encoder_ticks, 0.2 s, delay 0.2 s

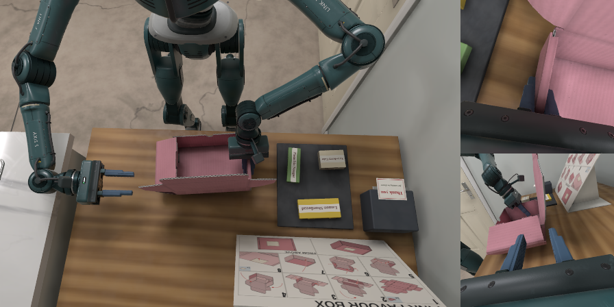R joints 54 32 -59 52 -38 77 -100, 550 -116 122, -6 98 -18, 100 6 1, 40. L joints 81 48 -113 112 -138 61 -91, 474 208 26, 45 4 -89, 9 -100 0, 9. Torso joints 470. Base. Camera 724 187 920, -32 -4 -95, -5 100 -3
2658,2409,1372,2636,1616,2924,907,40,2971,2589,760,3323,479,2746,1008,9,470,0,0,2048

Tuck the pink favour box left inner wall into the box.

2664,2311,1386,2484,1638,2981,841,40,2971,2591,760,3324,479,2745,1008,0,470,0,0,2048
